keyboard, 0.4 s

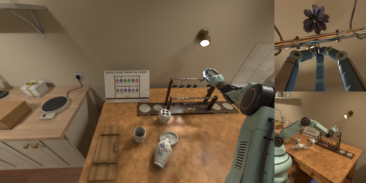R 523 348 693, -15 -12 98, -78 -59 -19, 0, tips 0 -9 147, 6 3 147, -6 3 147. Base. Camera 684, 0 61 79, 100 0 0

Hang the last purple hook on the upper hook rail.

> d1 f20 s32
